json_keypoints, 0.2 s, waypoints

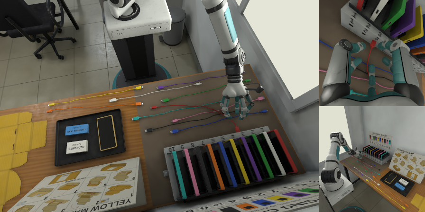R 663 407 891, 80 -3 -60, -21 -95 -24, 59, tips 0 -37 147, 36 -12 147, 22 30 146, -22 30 147, -36 -11 146. Base. Camera 843 25 1599, -38 6 -92, 20 98 -2
{"arm": {"points": [567.1, 410.5, 963.3, 671.3, 444.7, 900.7, 654.7, 370.3, 881.7], "thumb": [0.0, -37.2, 146.8], "index": [35.5, -11.8, 146.7], "middle": [22.1, 29.9, 146.4], "ring": [-21.7, 30.5, 146.7], "little": [-35.6, -11.4, 146.4]}, "base": [0.0, 0.0, 0.000]}

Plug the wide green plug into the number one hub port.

{"arm": {"points": [562.8, 410.8, 966.9, 667.0, 444.6, 904.0, 650.1, 370.2, 885.1], "thumb": [0.0, -37.8, 147.1], "index": [35.7, -12.0, 146.8], "middle": [22.1, 30.1, 146.3], "ring": [-22.2, 30.8, 146.7], "little": [-36.0, -11.3, 146.5]}}
